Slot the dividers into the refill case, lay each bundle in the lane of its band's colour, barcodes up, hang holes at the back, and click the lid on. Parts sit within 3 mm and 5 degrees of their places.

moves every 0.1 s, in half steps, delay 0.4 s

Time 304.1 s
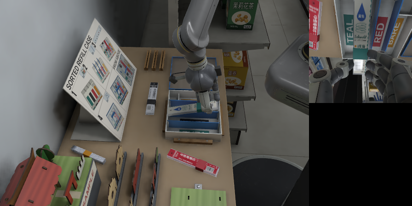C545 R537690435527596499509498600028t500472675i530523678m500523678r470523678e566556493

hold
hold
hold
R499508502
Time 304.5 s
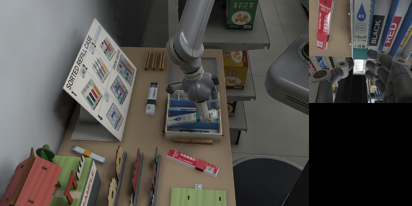C545 R535691427531595499509498600028t500472675i530523678m500523678r470523678e558560488

R501516503499500497500
R501528503
R500536500
R500538500
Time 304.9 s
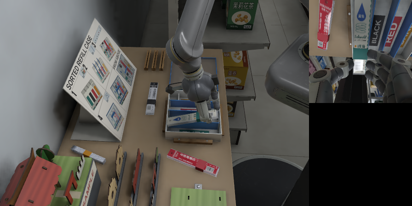C545 R535691427531595498509499600028t500472675i530523678m500523678r470523678e558560489

R500536500
R500528500
R500518500
R500510500
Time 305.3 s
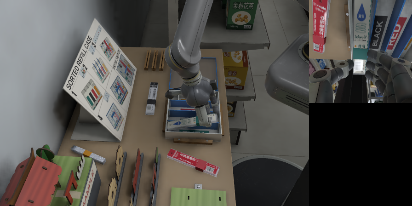C545 R535698428532595498509499600028t500472675i530523678m500523678r470523678e554564489

R500506500
hold
hold
hold
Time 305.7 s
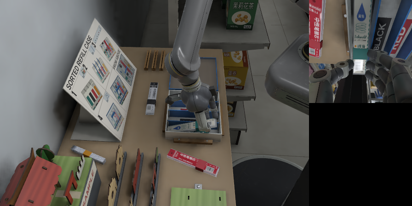C545 R535703428532595498509499600028t500472675i530523678m500523678r470523678e551569489

Rt500511497i500495498m500494498r500494498
Rt500499500i500499500m500499500r500499500
Rt500498500i500501500m500501500r500501500
Rt500498500i500503500m500503500r500503500
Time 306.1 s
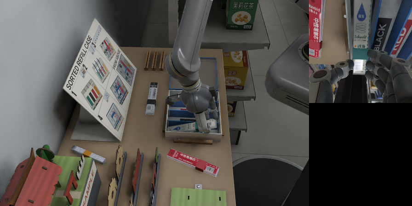C545 R535704428532595498509499600028t500472675i530523678m500523678r470523678e551569489

Rt500497500i500504500m500504500r500504500
Rt500496500i500508500m500507500r500507500
Rt500496500i500509501
Rt500499500i500509501
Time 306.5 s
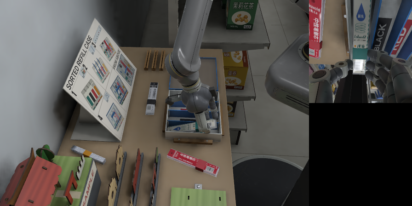C545 R535704428532595498509499600032t500469675i530524678m500524678r470524678e551569489

Ri500505500
Ri500501500
Ri500498500
hold
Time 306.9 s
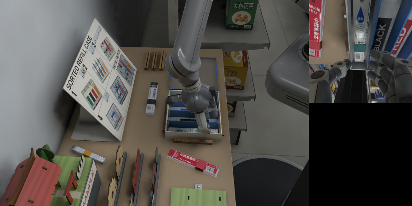C545 R535704428532595498509499600042t500465675i530531678m500531678r470531678e551569489

hold
R500490500t500498500i500501500m500502500r500502500
R498480496501502503500
R490472486501506513500
R477472473502512523500e518456483
R463482457501520536500e513450465
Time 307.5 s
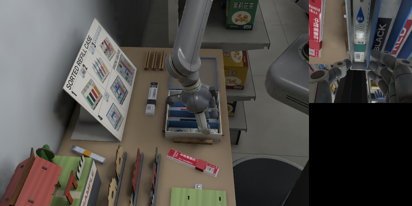C545 R535704428532595498509499600042t500466675i530532678m500532678r470532678e551569489

R454496446500526545500e502444442
R455504447497526541500e495452435
R464506456495520533500e490462434
R467506462493518529500e488466430
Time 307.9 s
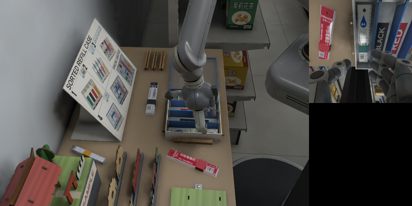C545 R531698424519598498516499599046t500464675i530534678m500534678r470534678e554563487

R469506463494518527500e485480443
R472508463493518526500e478512479
R473510468492516523500e475532505
R478508479495510518500e479530510
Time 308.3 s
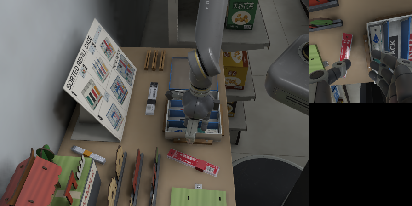C545 R521699413491599495532508594046t500464675i530534678m500534678r470534678e553553473

R488504485498506511500e486522507
Re494510506
hold
hold
